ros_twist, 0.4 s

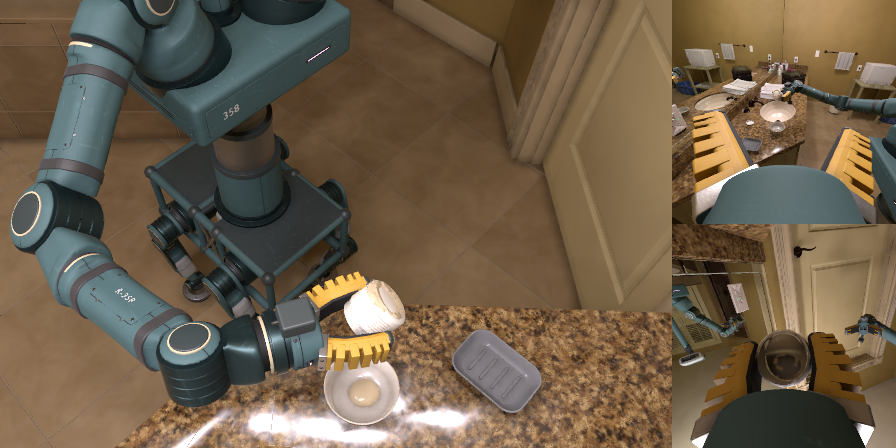R 657 -298 269, 46 88 -5, -89 46 0, 49. L 541 194 470, 18 -98 -7, -98 -18 -11, 87. Camera 834 -550 890, -39 42 -82, 72 70 2

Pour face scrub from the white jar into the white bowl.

right_twist: {linear: {x: 0.000, y: -0.001, z: -0.124}, angular: {x: 0.00, y: 0.00, z: 0.00}}
right_gripper: {position: 0.040}
left_twist: {linear: {x: 0.000, y: 0.000, z: 0.000}, angular: {x: 0.00, y: 0.00, z: 0.00}}
left_gripper: {position: 0.087}
